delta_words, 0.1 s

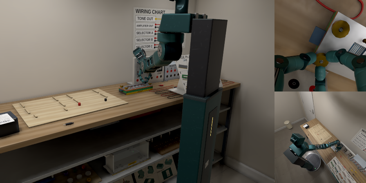R 70 449 1747, 0 100 0, -83 0 -56, 17, tips 0 -16 150, 17 10 151, -13 7 150. Base. Camera 503, 1 29 96, 100 -2 0

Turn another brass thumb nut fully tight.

R near 1 cw 1 close 1t500499500i501500500m499500500 B500500500
